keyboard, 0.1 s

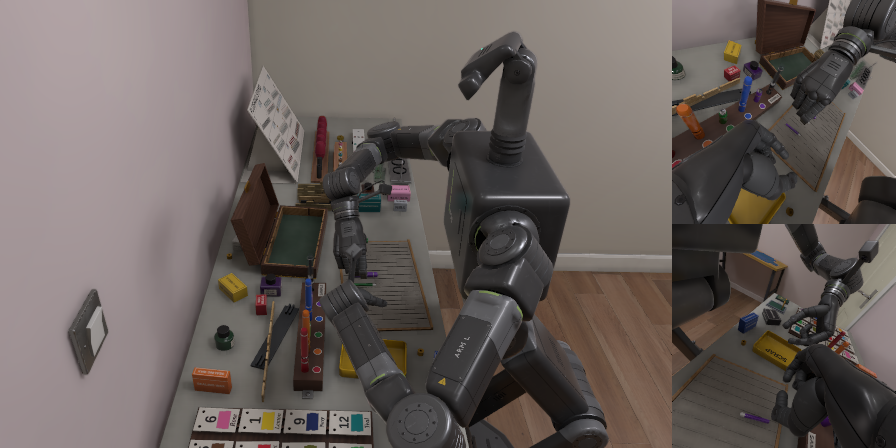R 82 864 1076, 23 97 -10, -3 -9 -100, 5, tips 18 32 106, 18 61 108, 6 43 74, -10 40 66, -22 39 59. L 99 845 955, 73 52 45, 68 -43 -60, 11, tips 15 -28 125, 16 -65 126, 7 -44 74, -10 -40 66, -21 -39 60. Base. Camera 980, 1 56 83, 100 -2 0

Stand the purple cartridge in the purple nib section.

R> d5 f15 w5 i1 q1 j2 x1 thumb 0 1 -1
